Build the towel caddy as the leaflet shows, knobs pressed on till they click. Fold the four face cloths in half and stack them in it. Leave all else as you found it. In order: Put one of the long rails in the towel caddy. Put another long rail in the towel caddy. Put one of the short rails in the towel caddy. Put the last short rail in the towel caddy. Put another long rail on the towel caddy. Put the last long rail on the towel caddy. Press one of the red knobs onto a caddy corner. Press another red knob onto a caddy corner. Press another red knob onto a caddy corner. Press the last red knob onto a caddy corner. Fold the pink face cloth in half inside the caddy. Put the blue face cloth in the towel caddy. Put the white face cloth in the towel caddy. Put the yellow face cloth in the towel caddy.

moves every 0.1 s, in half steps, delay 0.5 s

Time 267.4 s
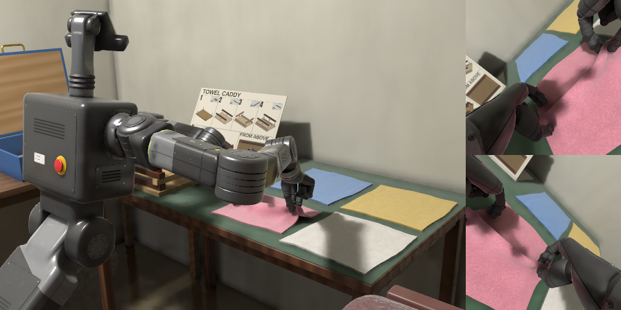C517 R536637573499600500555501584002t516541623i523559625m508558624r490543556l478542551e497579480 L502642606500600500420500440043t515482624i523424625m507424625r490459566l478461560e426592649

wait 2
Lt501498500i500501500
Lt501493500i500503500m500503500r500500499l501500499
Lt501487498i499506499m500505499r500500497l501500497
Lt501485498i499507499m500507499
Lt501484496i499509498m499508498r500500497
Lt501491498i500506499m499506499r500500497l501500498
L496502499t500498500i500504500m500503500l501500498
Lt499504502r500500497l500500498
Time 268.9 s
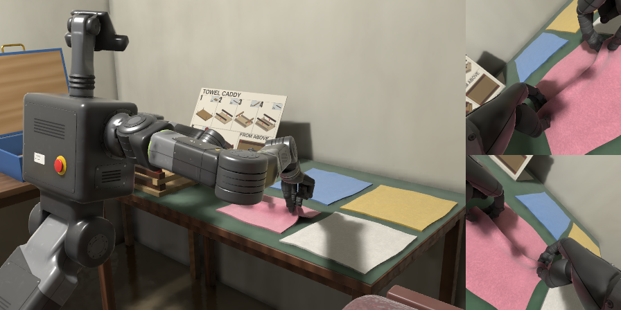C517 R536637573499600500555501584002t516541623i523559625m508558624r490543556l478542551e497579480 L502643606500600500420500440018t516465621i523432624m506433624r490460561l479461556e426593649

Lt500507501i501497500r500501506l500501503
L496502499m500496501
Lt500507501i500497501l500500502
Lt500502501i500499501m500499501r499499502l500500503
L497504501t500495500i500501500m500502500r500499500l500500502
Lt500490498i500504499m500504499r500500497l500500498
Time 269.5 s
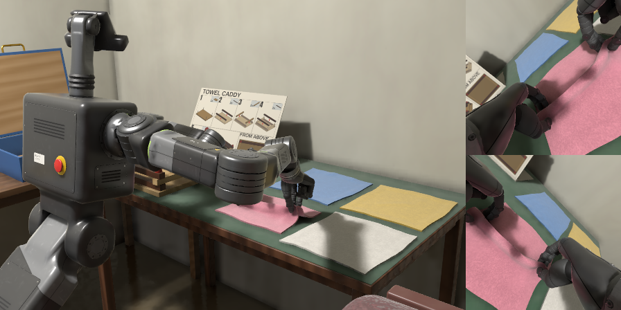C517 R536637573499600500555501584002t516541623i523559625m508558624r490543556l478542551e497579480 L502643606500600500420500440024t515471623i523432625m506432625r491460561l479460555e426593649

L497504501r500500497l501500497
Lt501488497i500506499m500505499r500500497
Lm500505499r500500497l501499498
L496502499t501488497i499508498m500507498l500499498
Lt501489497i499509498m500508498r500500497l500500498
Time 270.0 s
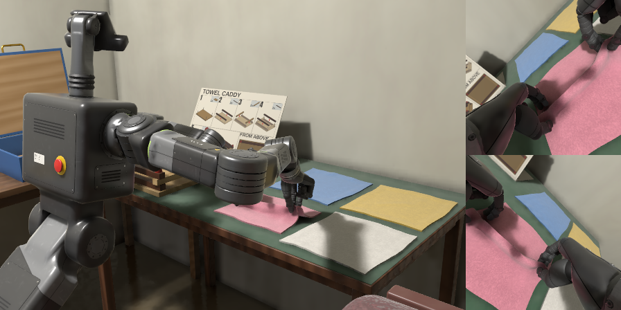C517 R536637573499600500555501584002t516541623i523559625m508558624r490543556l478542551e497579480 L502643606500600500420500440029t515475624i523431625m506432625r490460566l478461559e426593649

L496502499t501488496i499509498m500508498r500500497l500500498
L496502499i499508498l500499498
L496504499t500492498i499506499r500499498l500499498
Lt500495499i499505500m500503500
Lt500498500i500503500m500501500r499499499l500499499
